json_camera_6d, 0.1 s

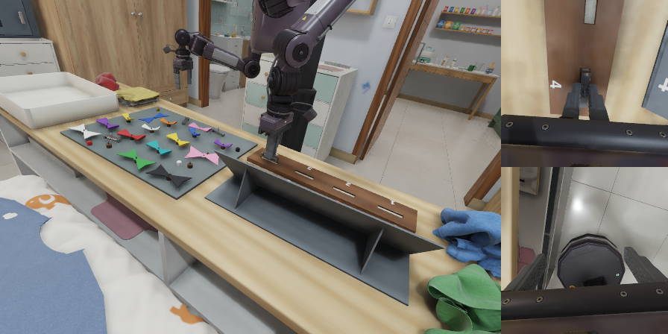R -333 -414 1193, -12 84 53, 23 -50 84, 110. L 61 -41 708, -12 84 53, -56 38 -74, 11. Base. Camera 1157, 12 -84 -53
{"right": {"position": [-0.333, -0.414, 1.193], "rotation": [-0.966, -0.219, 0.137, 0.231, -0.496, 0.837], "gripper": 0.110}, "left": {"position": [0.061, -0.041, 0.708], "rotation": [0.823, 0.381, -0.422, -0.556, 0.385, -0.737], "gripper": 0.011}, "base": [0.000, 0.000, 0.000]}

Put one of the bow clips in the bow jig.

{"right": {"position": [-0.333, -0.414, 1.193], "rotation": [-0.966, -0.219, 0.137, 0.231, -0.496, 0.837], "gripper": 0.110}, "left": {"position": [0.060, -0.036, 0.713], "rotation": [0.823, 0.380, -0.422, -0.555, 0.384, -0.738], "gripper": 0.001}, "base": [0.000, 0.000, 0.000]}
